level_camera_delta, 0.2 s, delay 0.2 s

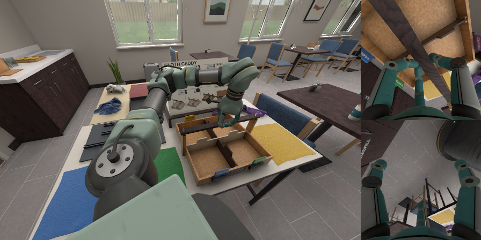R 479 301 -265, 0 100 0, -53 0 85, 142, tips 0 -82 147, 71 41 147, -71 41 147. L 195 375 417, -2 100 7, -27 -8 96, 19, tips 0 27 146, 7 -11 141, -7 -11 141. Base. Head 58 40. Camera 542, 0 64 76, 100 0 0

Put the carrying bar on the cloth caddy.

R500500500500500500500 L500497500500500500485t500477489i494517492m504513495 B500500500
